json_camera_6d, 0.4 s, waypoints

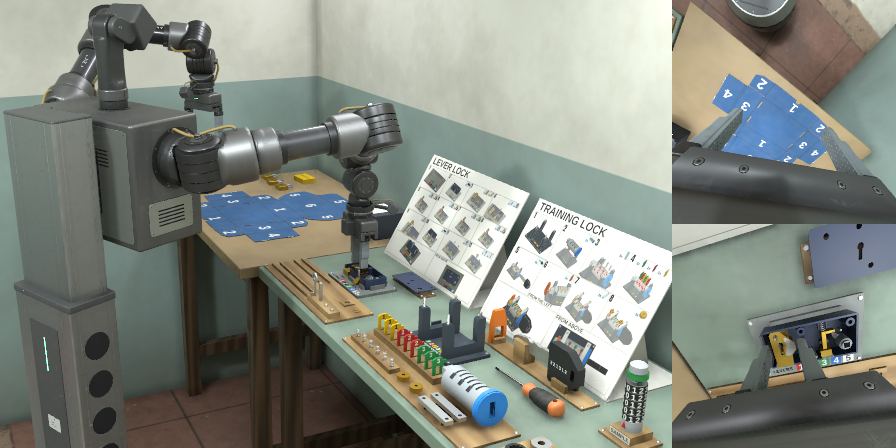R 60 93 2151, 0 95 31, 42 29 -86, 36. L -380 -260 2452, 0 95 31, -77 -20 61, 110. Base. Camera 1609, 0 -95 -31
{"right": {"position": [0.060, 0.093, 2.151], "rotation": [0.910, -0.131, 0.394, 0.415, 0.285, -0.864], "gripper": 0.036}, "left": {"position": [-0.380, -0.260, 2.452], "rotation": [-0.640, 0.240, -0.730, -0.768, -0.200, 0.608], "gripper": 0.110}, "base": [0.000, 0.000, 0.000]}

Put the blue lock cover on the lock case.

{"right": {"position": [0.068, 0.071, 2.139], "rotation": [0.865, -0.157, 0.477, 0.502, 0.270, -0.821], "gripper": 0.065}, "left": {"position": [-0.380, -0.261, 2.452], "rotation": [-0.640, 0.241, -0.730, -0.768, -0.200, 0.608], "gripper": 0.110}, "base": [0.000, 0.000, 0.000]}
